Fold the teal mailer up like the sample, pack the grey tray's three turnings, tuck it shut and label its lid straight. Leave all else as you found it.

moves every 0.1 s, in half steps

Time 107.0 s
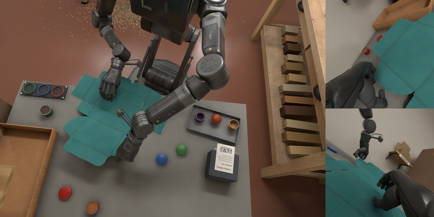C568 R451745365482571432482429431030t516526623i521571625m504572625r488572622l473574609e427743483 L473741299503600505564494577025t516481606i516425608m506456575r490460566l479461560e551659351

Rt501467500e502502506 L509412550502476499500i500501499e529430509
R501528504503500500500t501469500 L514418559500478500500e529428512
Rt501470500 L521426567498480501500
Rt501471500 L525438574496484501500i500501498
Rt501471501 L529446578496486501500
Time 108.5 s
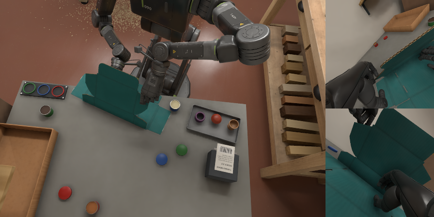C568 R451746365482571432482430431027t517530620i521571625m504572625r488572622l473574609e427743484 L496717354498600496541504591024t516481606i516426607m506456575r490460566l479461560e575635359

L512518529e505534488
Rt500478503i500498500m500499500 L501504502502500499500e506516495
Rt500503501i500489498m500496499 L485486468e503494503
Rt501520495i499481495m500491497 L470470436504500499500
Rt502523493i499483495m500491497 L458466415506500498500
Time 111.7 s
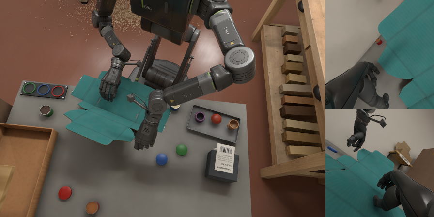C568 R451746365482571432482429431027t516529622i521571625m504571625r488572622l473574609e427743483 L491731310501600503542497591054t518495622i517405625m505446608r490459593l480463576e571653352

Rt501472501 Lt497522505i505484502m499447528r495433540l493441539
Rt501473502 Lt499511500i503493499m500462508r498451518l492438517
Rt501473502 Lt499504499m500482500r502475501l496461498
Lr502489498l499484494
hold
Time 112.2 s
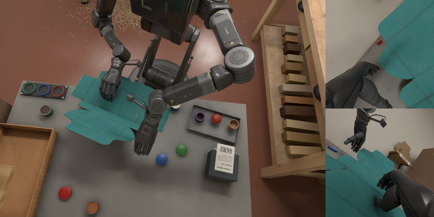C568 R451746365482571432482430431026t517530621i521571625m504571625r488572622l473574609e427743484 L490731310501600503542497591096t515512623i521394624m504394626r487396622l472398603e571653352

Lr500495499e506508500
Le510534496
Rt500472502 Le521552497
Le521566497
Rt500471502 Le518564500
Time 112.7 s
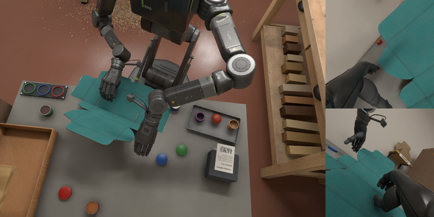C568 R451746365482571432482430431026t517530621i521571625m504571625r488572622l473574609e427743484 L491731310501600503542497591096t515512623i521394624m504394626r487393621l472396602e574662352

Le514562501
Le511560504
Le507562505
Le507560508
Le502562509
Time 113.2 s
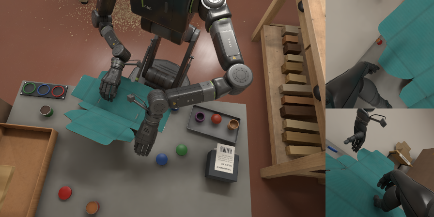C568 R451746365482571432482430431026t517530621i521571625m504571625r488572622l473574609e427743484 L491731310501600503542497591096t515512623i521394624m504393626r487393621l472396602e577677353

Le498562510
Le494562511
Rt500472502 Le491562514
Rt499472502 Le488562516
Le483560517
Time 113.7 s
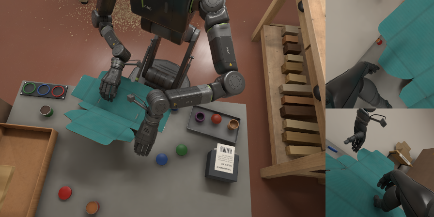C568 R451746365482571432482430431027t516530621i521571625m504571625r488572622l473574609e427743484 L491730310501600503542497591096t515512623i521394624m504393626r487393621l472396602e575692356

Le480562520
Rt499473502 Le476558521
hold
Rt500474502 Le492518507
hold
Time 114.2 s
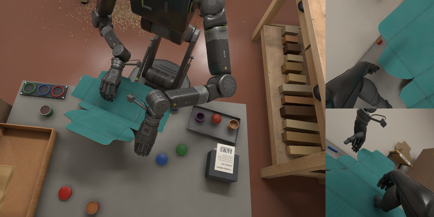C568 R451746365482571432482430431027t516530620i521571625m504571625r488572622l473574609e427743484 L491731310501600503542497591096t515512623i521394624m504393626r487393621l472396602e571703360

hold
Rt500475502
hold
Rt500476502 L500502503t500493502i500503501m500503500r500503500l500502501
L506512513494498502500t500487502i500508502m500509500r500509500l500506503
Rt500477502 L514528528488498505500t500485501i500511501m500512500r500512500l500508504
L524548546482496507500i500513500m500511500r500512500
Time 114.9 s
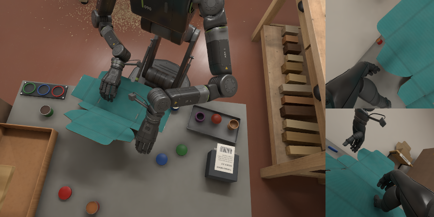C568 R451746365483571432482430431026t516530620i521571625m504571625r488572622l473574609e427743483 L492733313500600499541501591083t515500625i521402626m504402626r487402621l472401605e574706361

L527560559479496510500t500498500m500504500r500505500l501505502
L522558558482496507500t500499500m500505500r500505500l501505502
Rt500477502 L512546548490498504500t500496500i500500501m500501500
L504530529t501488500i500503501m500502500
L499518514t500501500i500501500
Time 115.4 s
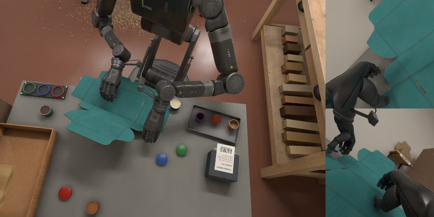C568 R451746365482571432482430431026t516530620i521571625m504571625r488572622l473574609e427743483 L496745324495599487538514591068t515493625i521410626m504408626r487410621l473408608e585714370

Rt500478502 L492506507500500500500t500494500i500506500m500503500
L487500506t500505500i500499500m500502500
L477496510i500498500
L469494516
L473490524
